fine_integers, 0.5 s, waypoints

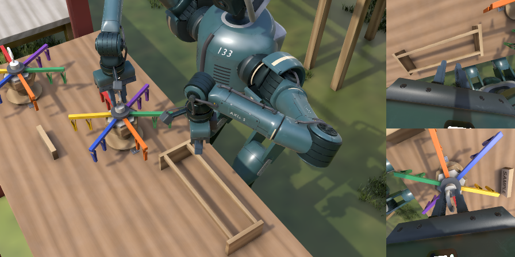R 425 -57 947, -1 0 -100, 99 -11 -1, 21. L 344 242 972, 0 0 -100, -52 -85 0, 22. Base. Camera 809 874 1892, -39 -55 -74, -82 57 1
42540,-5723,94697,-23404,-20918,150,2144,34360,24242,97192,30204,-8463,15,2187,0,0,0

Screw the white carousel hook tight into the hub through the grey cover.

42672,-5717,94796,-9676,-29825,-11,5844,34358,24217,97219,30207,-8464,19,2187,-16,15,0
